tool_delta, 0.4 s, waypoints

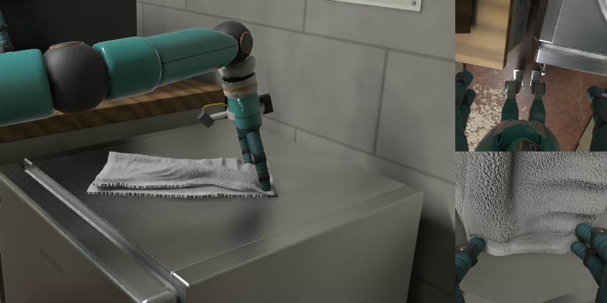R 70 383 979, 25 97 7, -12 -4 99, 102, tips 0 -63 144, 12 58 147, -12 55 147. L -421 199 1039, 0 100 0, 74 0 -68, 126, tips 0 75 145, 12 -74 147, -12 -74 147. Camera 1256, 1 34 94, 100 -3 0

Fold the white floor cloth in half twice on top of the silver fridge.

R518501465500510501429t500545497i500468499m500470498 L500500500
